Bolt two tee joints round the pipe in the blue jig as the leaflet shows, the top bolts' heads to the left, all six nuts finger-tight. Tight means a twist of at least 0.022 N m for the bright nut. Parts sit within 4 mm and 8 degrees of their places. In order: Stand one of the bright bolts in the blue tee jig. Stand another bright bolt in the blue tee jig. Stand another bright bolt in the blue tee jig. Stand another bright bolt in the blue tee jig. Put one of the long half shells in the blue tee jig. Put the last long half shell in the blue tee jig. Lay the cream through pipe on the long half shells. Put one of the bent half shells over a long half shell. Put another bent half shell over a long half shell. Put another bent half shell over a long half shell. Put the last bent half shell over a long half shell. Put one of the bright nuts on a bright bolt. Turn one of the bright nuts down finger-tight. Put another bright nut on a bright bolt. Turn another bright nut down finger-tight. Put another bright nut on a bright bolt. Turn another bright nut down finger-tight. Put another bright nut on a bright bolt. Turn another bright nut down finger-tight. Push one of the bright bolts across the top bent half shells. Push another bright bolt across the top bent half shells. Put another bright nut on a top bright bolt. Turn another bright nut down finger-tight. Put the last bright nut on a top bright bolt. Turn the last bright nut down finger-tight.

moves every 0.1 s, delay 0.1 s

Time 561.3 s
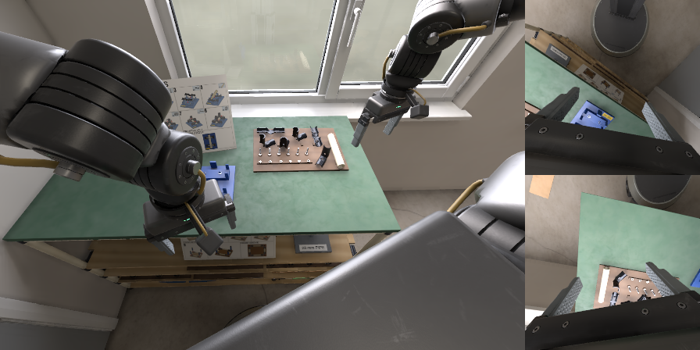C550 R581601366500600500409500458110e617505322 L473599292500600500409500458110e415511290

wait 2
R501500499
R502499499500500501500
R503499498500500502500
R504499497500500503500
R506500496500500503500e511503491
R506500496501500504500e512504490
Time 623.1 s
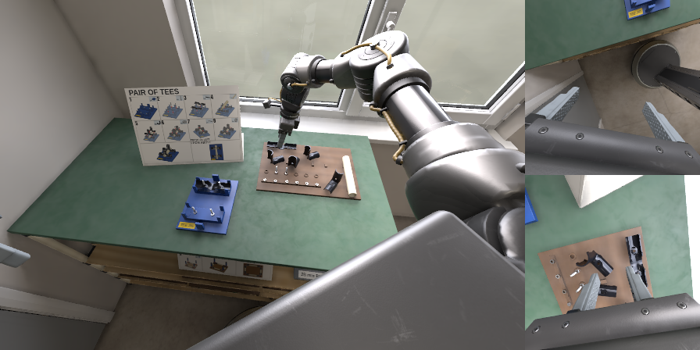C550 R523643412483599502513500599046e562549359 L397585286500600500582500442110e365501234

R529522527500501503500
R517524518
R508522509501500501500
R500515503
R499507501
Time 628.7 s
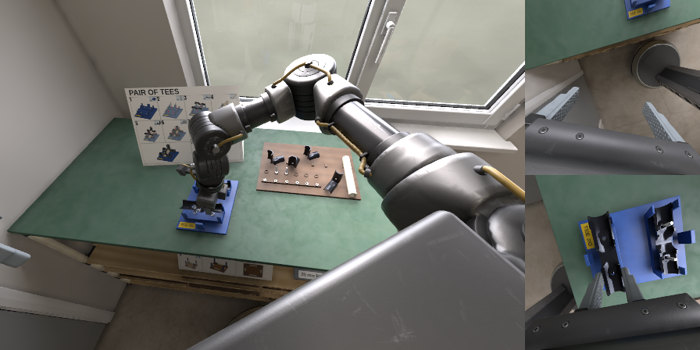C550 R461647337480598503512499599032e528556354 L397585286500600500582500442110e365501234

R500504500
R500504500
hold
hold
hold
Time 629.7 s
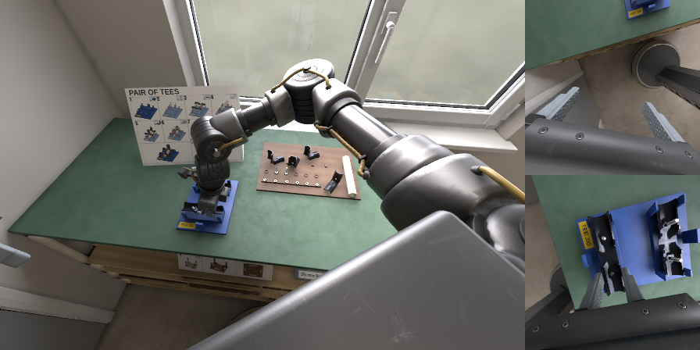C550 R461650337480598503512500599032e528559354 L397585286500600500582500442110e365501234

R501509500
R501507500
R501505500
R500503500
hold
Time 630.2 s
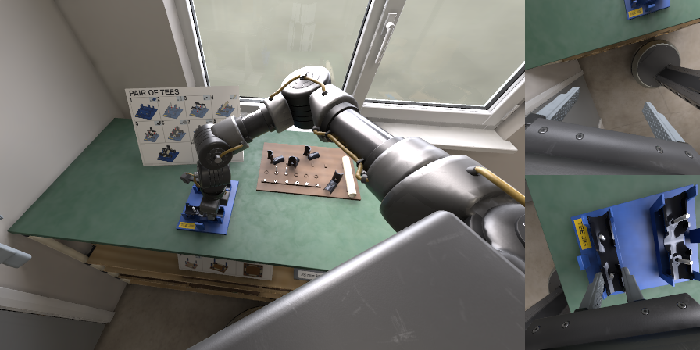C550 R461655337480598503512500599032e527562353 L397585286500600500582500442110e365502234

hold
R500500500500500499514
hold
hold
hold
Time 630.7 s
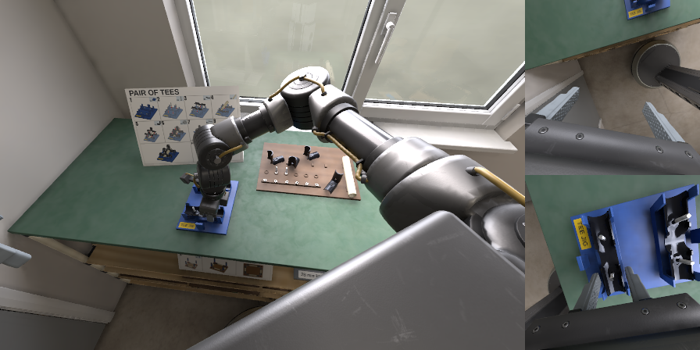C550 R461655337481598503512499599043e527562353 L397585286500600500582500442110e365502234

R501497500
R501485500
R503472501500501500500
R515469505499506499500
R530473512498512499500
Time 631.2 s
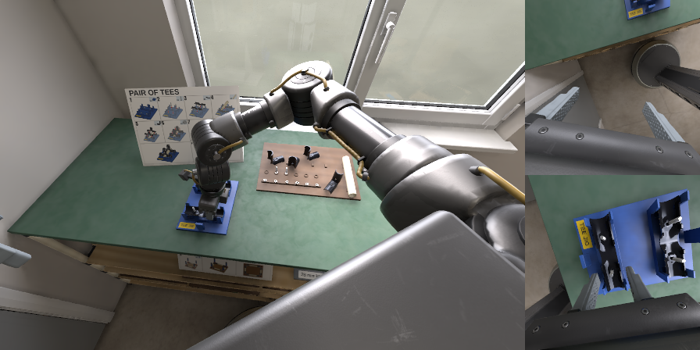C550 R462650337481598503513499599046e528558353 L397585286500600500582500442110e365502234

R547483518496517498500
R559490523495520498500
R564494524496521498500
R564495524496521498500e561493505 Le500500499
R564495524496522497500e562493501
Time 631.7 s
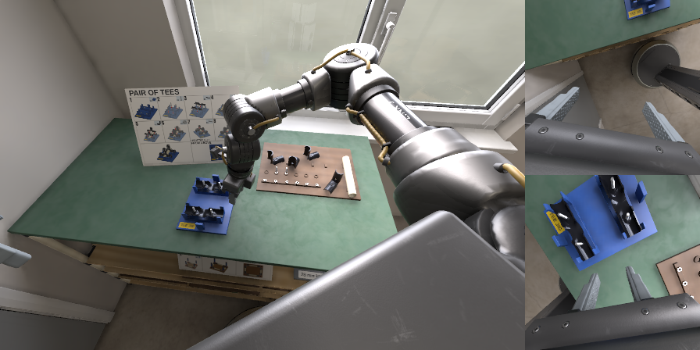C550 R485641345484599503540504592046e551552358 L397585286500600500582500442110e365502234

R564496524496522497500e559494496
R563496524497521497500e558495493
R564496524497521497500e559495490
R563495524497521498500
R564496524497521497500
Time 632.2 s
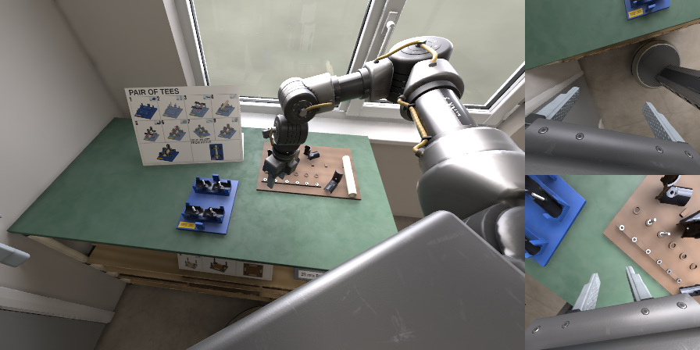C550 R517639357489599502571507570046e581550356 L397585286500600500582500442110e365502234

R564496524498521497500
R564496525498521497500
R564498524498521497500
R564500524498522497500
R563502524499522497500
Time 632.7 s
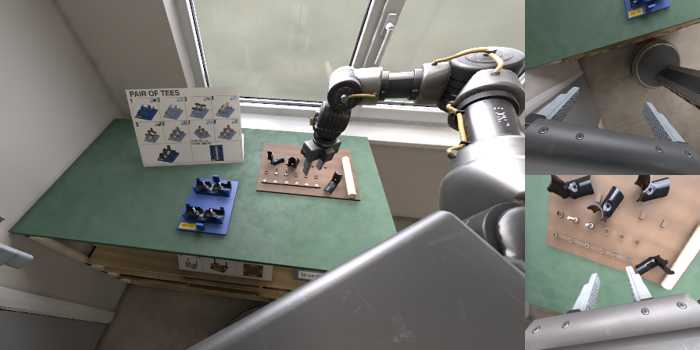C550 R549638370493600500592506539046e606550346 L397586286500600500582500442110e365502235

R563505524499522497500e527501482
R561511523499521497500e519502486
R556517521499520497500
R544524517500517497500
R532529512500514497500
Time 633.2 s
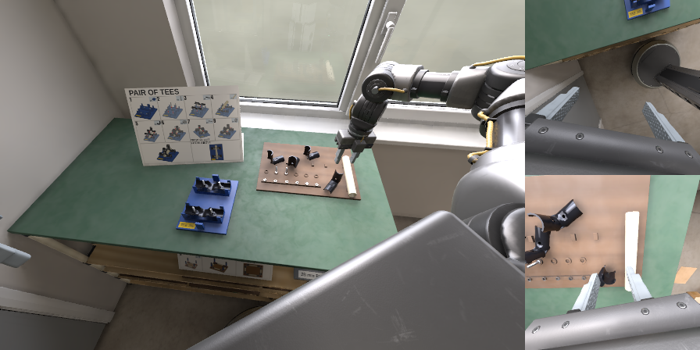C550 R580641381497600499600503503046e618551338 L397585286500600500582500442110e365501234

R516527507501509498500
R506521503501505499500
R501512501
R500504500
hold
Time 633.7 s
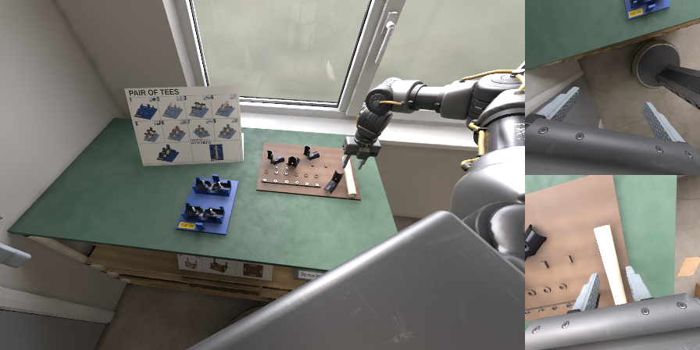C550 R589653384500600500599500488046e618556338 L397585286500600500582500442110e365501234

hold
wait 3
R499500500
hold
hold
hold
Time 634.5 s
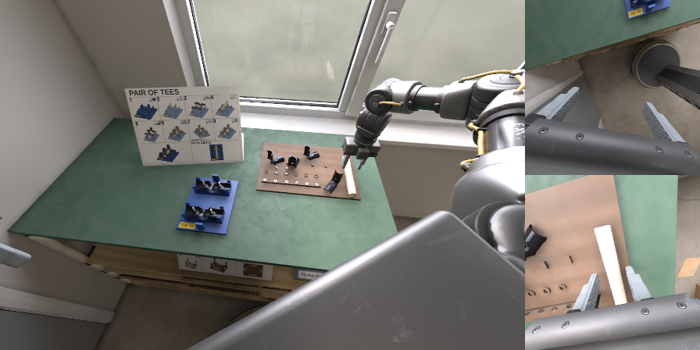C550 R588653384500600500599500488046e617556339 L397585286500600500582500442110e365501234

R499514500
R499526501
R500524500
R500511501500500500474
R500503500
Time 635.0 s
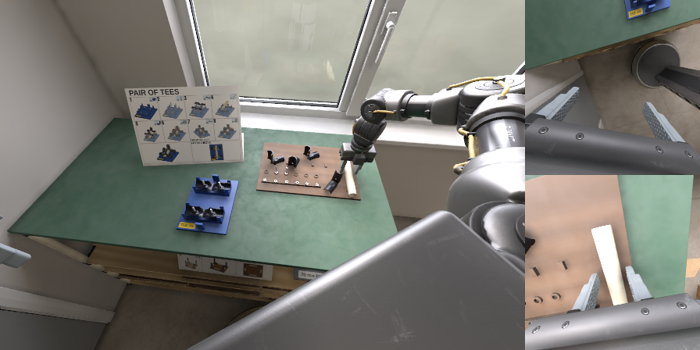C550 R588660384500600500599500488046e615559340 L397585286500600500582500442110e365501234

hold
hold
hold
hold
hold
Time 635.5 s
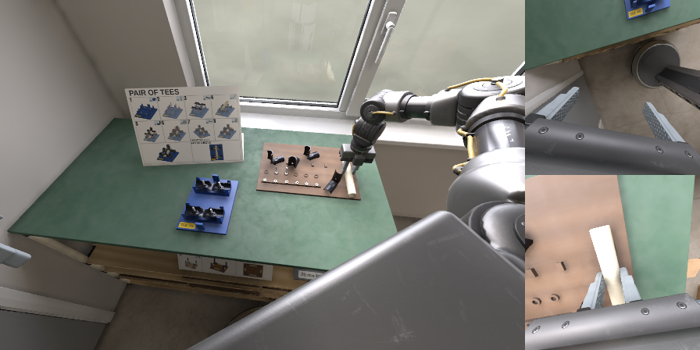C550 R588661385500600500599500488027e615560340 L397585286500600500582500442110e365502234

hold
R499484500
R499467500
R497449500
R494441498e506472494
R488441497e501467498
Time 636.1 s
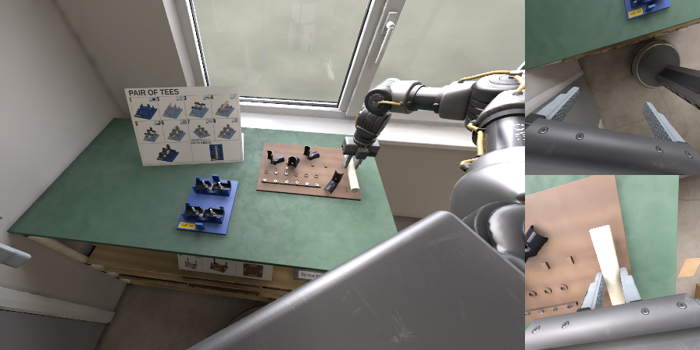C550 R588650384500600500599500488027e618555338 L397585286500600500582500442110e365501234

R481449495e496467501
R468468493e487478508
R457487490e481488513
R446500488e474496518
R440504487e466495521
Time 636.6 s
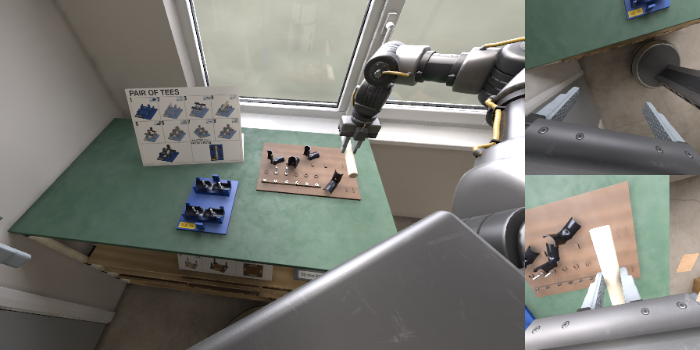C550 R576630382500600500599500488027e615543340 L397585286500600500582500442110e365502234

R436505486
R436505485
R436504485
R436505485
R436505486e447497517
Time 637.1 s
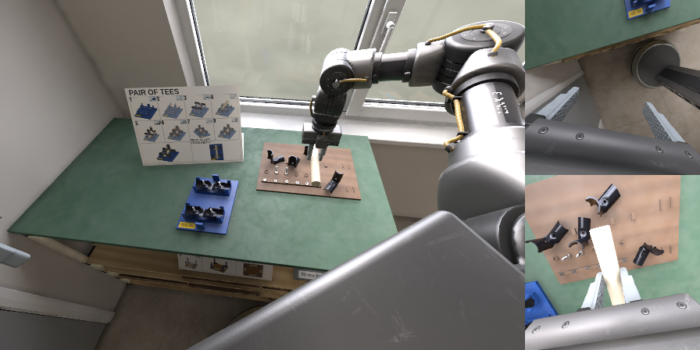C550 R545632375500600500599500488027e595542351 L397585286500600500582500442110e365501234

R436505486e442492514
R437504486e442495511
R436504485e441501508
R437505485e441505504
R436506485e438506500
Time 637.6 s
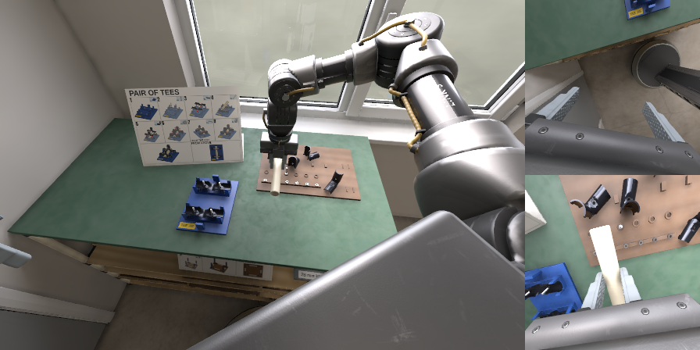C550 R513635368500600500599500488027e567541358 L397585286500600500582500442110e365502234

R436505486e438506496
R437505485e439506492
R438505485
R438504486
R439504486
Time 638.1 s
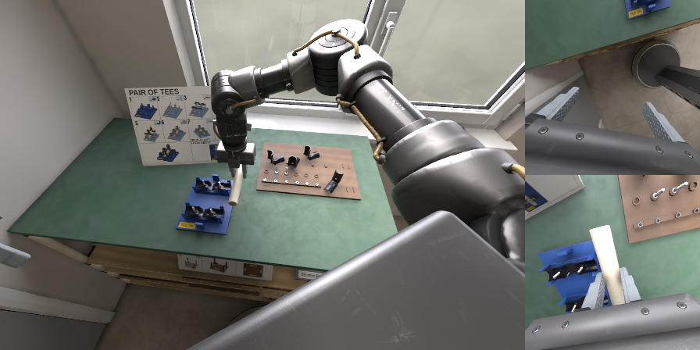C550 R481637361500600500599499488027e536544356 L397585286500600500582500442110e365501234

R445506487
R459513490
R474520494
R489522498
R497520500
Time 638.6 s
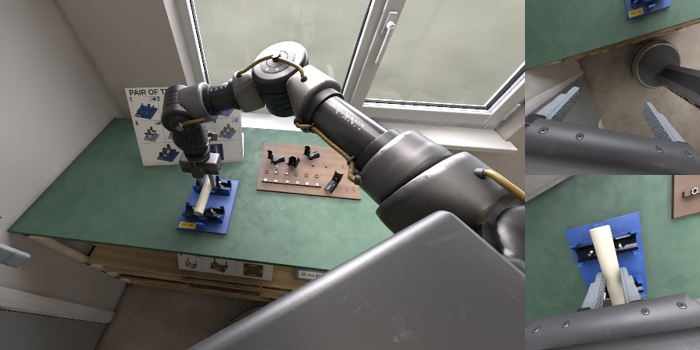C550 R457643356500600500599499488027e512550347 L397585286500600500582500442110e366501234

R500513501
R500507500
hold
hold
hold
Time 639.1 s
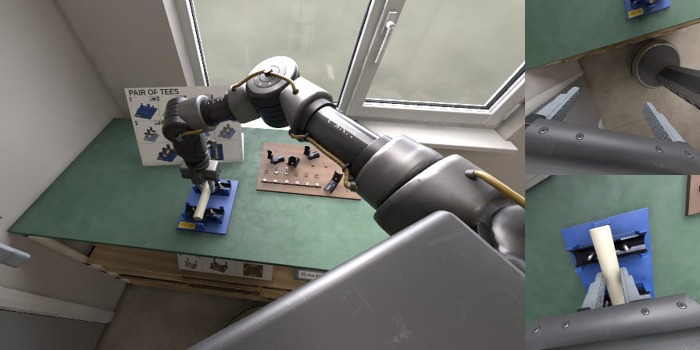C550 R455649356500600500599500488027e510555345 L397585286500600500582500442110e365501234

R501499500
hold
R501501500
R501504500
R501507500
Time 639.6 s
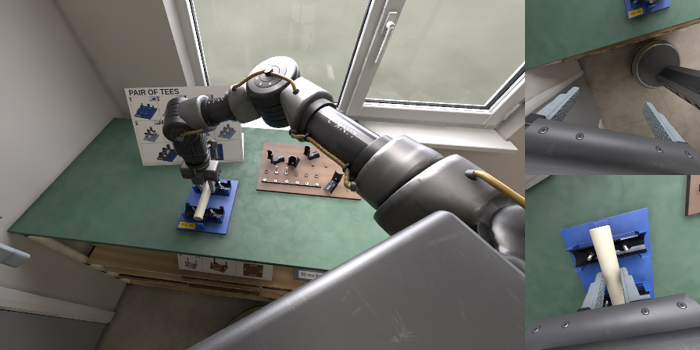C550 R456649356500600500599500488027e510555345 L397585286500600500582500442110e365501234

R501508500
R500509499
R500508499
R500506500
R500504501
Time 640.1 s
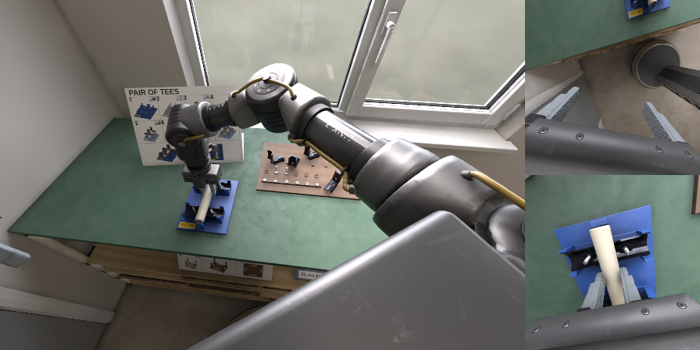C550 R456654356500600500599500488027e510558345 L397585286500600500582500442110e365501234

R500503500
hold
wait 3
R501500500500500500519
hold
hold
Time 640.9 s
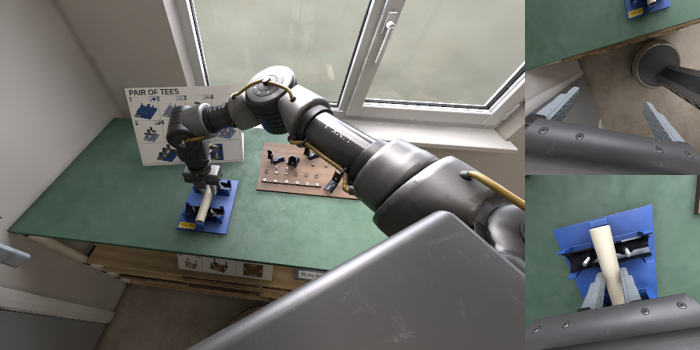C550 R456655356500600500599500488027e510558345 L397585286500600500582500442110e365501234

R500500500
hold
hold
R500498500
R501486500500501500500
R505474502
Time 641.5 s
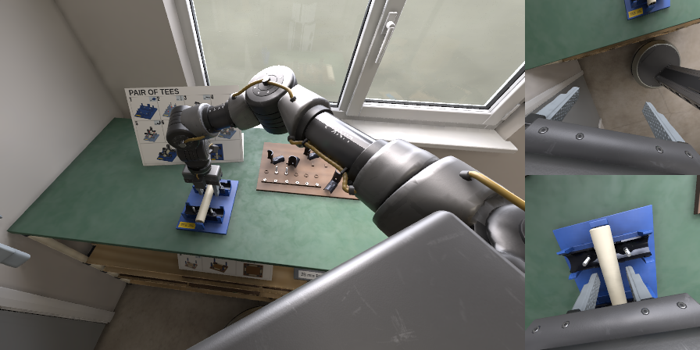C550 R456654356500600500599500488046e510558345 L397585286500600500582500442110e365501234

R518471509500503500500
R534478516500505500503e534479518
R549486524500506500500
R557491527499507500500
R561495529499508500500
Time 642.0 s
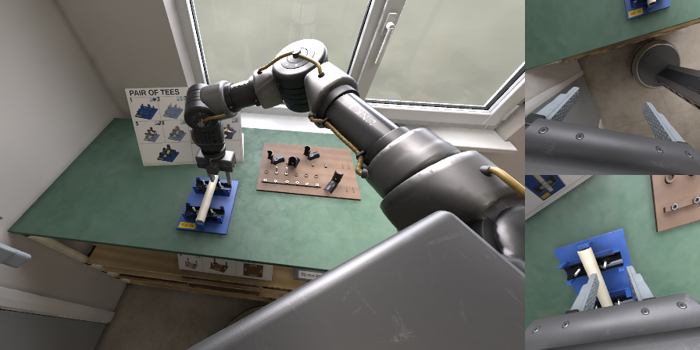C550 R468644361500600500598500482049e523550352 L397585286500600500582500442110e365502234

R560496529500508500500
R560496529500507500500
R560495528500507500500
R560495528500507499500e550494504
R561496529500508499500e547493501
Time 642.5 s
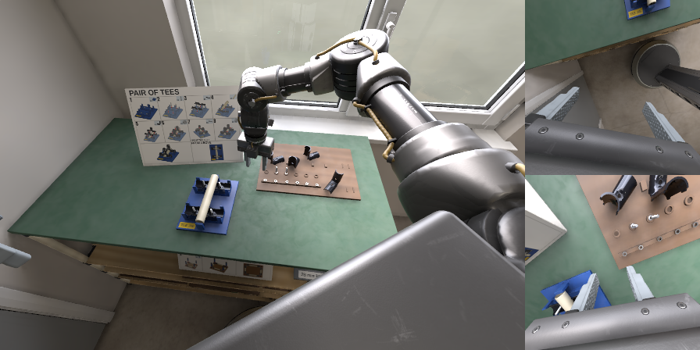C550 R501641377499600500595501468049e551548358 L397585286500600500582500442110e365502234

R558496528500508500500e544494499
R555497526500507500500e541495497
R549500522500506500500
R540505518500505499500
R525508513
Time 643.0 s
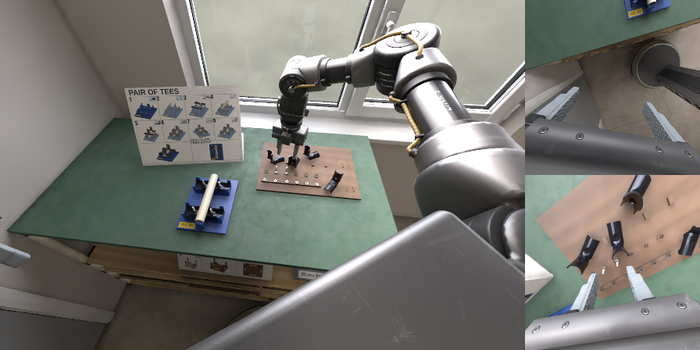C550 R528640389499600500590500457049e572545358 L397585286500600500582500442110e365501234

R512512506
R504509502500501500500
hold
hold
hold
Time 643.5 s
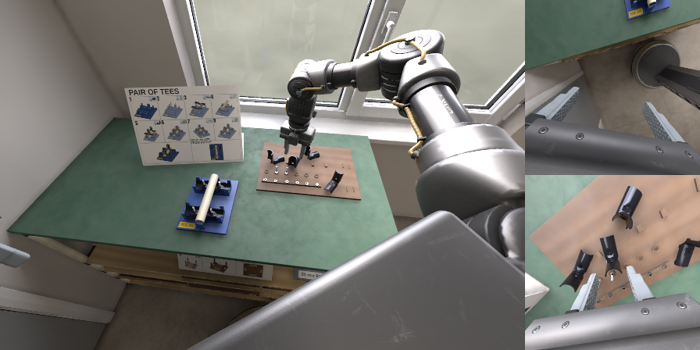C550 R533644392500600500589500455049e576547357 L397585286500600500582500442110e365501234

R500509500
R500519500
R500523500
R500519500
R500512500
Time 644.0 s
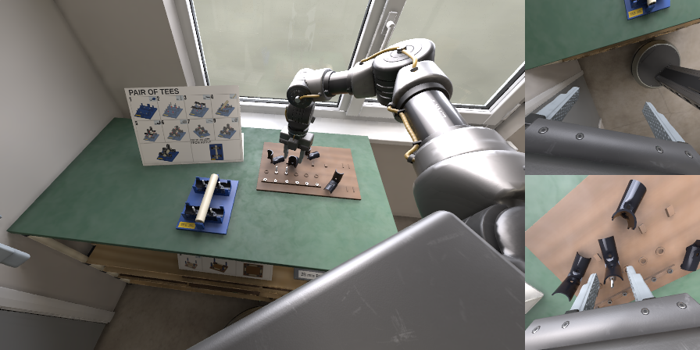C550 R533650392500600500589500455049e574551358 L397585286500600500582500442110e365501234

R500506499500499500474
R500502500
hold
hold
hold
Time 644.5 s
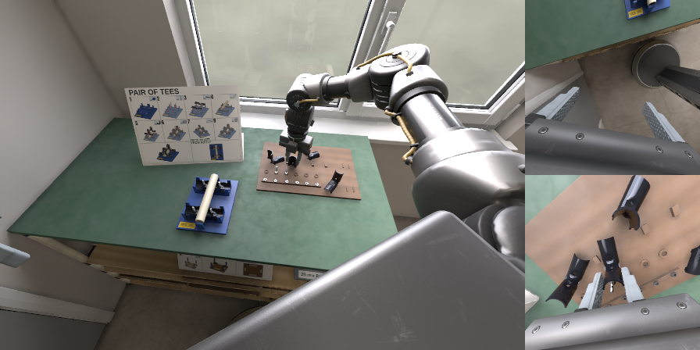C550 R533653392500600500590500456032e574553358 L397585286500600500582500442110e365501234

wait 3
R499484500
R496466499
R486451495500498500500
R474449490500494500500
R458458485500479500500e475469500
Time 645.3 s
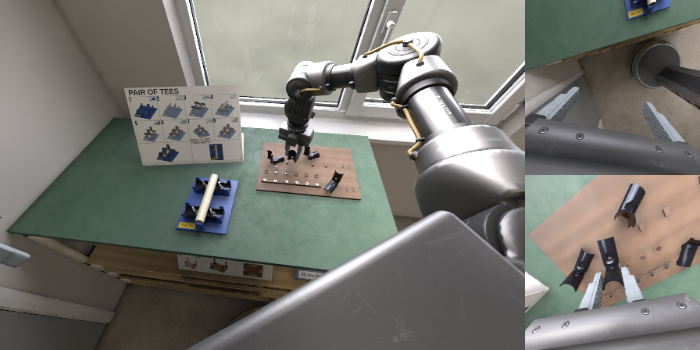C550 R531642391500600500590500456032e574547357 L397585286500600500582500442110e365501234

R445472481500463500500
R439488478500454499500
R436497478500452500500
R436503477500452500500
R437504477500453500500
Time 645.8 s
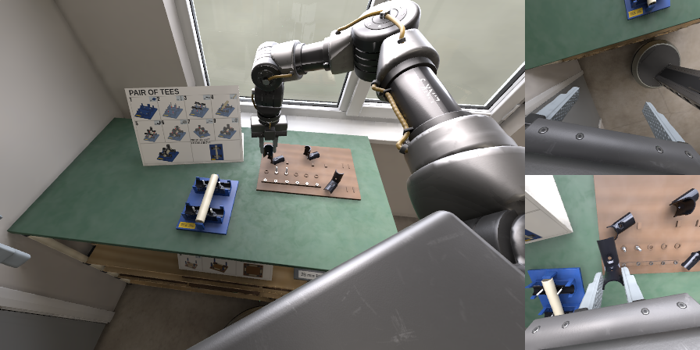C550 R508630383500600500600500506032e555537357 L397585286500600500582500442110e365501234

R436504476500452500500
R435503477500452500500e438497483
R437504478500453500500e437497478
R440504479500456500500
R449506482500461501500
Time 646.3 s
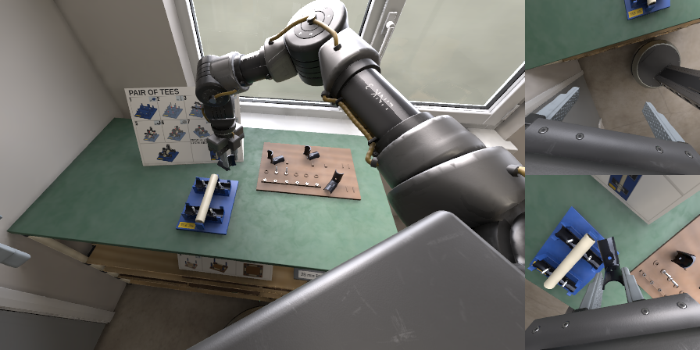C550 R473632371501600500556500583032e524536351 L397585286500600500582500442110e365501234

R460509486500468501500
R476513491500480501500e475517488
R488515496500490500500
R496512499
R499506500
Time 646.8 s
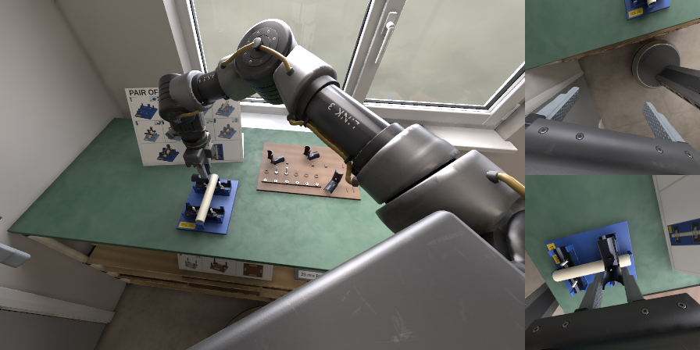C550 R455637365501600500513500599032e507541343 L397585286500600500582500442110e365501234

R500502500
hold
hold
R501499500
hold
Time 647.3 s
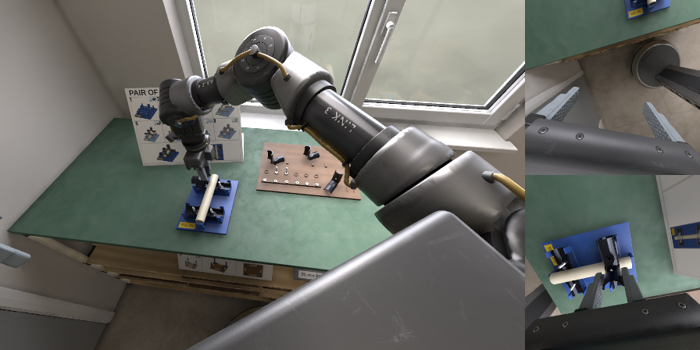C550 R455639365501600500512500599032e506543342 L397585286500600500582500442110e365501234

hold
R500502500
R500505500
R500507500500501501500
R500506500
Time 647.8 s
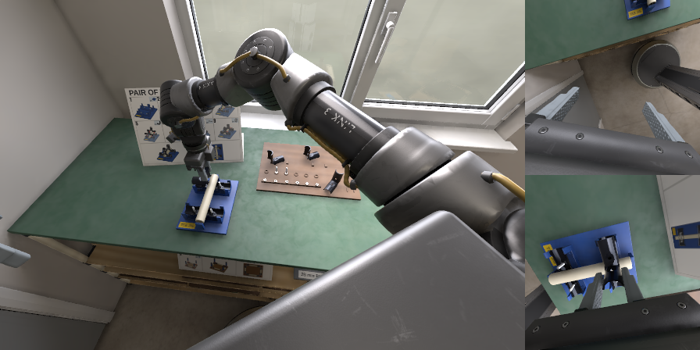C550 R455640365501600500512500599032e506543342 L397585286500600500582500442110e365501234

R501504500
R501503500
R500503500
R500503500
R500503500
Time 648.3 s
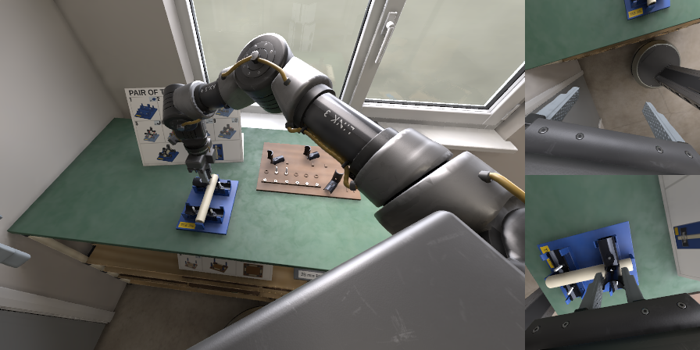C550 R455643365500600500513500599032e507545343 L397585286500600500582500442110e365501234

hold
R500501500
hold
hold
R500500500500500500516
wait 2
